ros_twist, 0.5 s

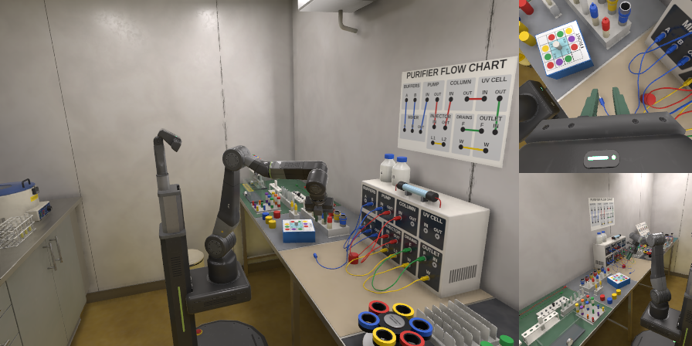R 465 -251 174, 30 41 -86, 82 -58 1, 26. Base. Camera -121 -1365 683, 27 94 -23, 96 -29 -4

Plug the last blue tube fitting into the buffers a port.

twist: {linear: {x: -0.057, y: -0.015, z: -0.139}, angular: {x: -0.01, y: 0.01, z: 0.45}}
gripper: {position: 0.026}
cmd_vel: {linear: {x: 0.000, y: 0.000}, angular: {z: 0.000}}
